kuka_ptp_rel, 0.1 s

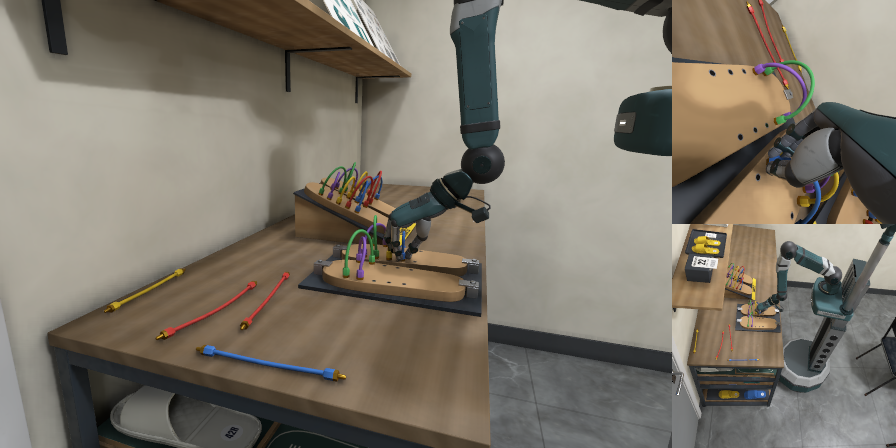R joints -9 60 129 -54 -26, 490 63 47, 22 -24 -95, 87 49 8, 1, tips 17 36 124, 24 52 125, 8 52 125. Torso joints 774. Base. Camera 219 822 307, 48 -84 -25, -87 -50 1

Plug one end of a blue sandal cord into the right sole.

GRIP(0.0)
SET_thumb({thumb_x -1.1, thumb_y -14.9, thumb_z 5.5})
SET_index({index_x 1.9, index_y 10.6, index_z 3.0})
SET_middle({middle_x 1.2, middle_y 10.0, middle_z 3.0})
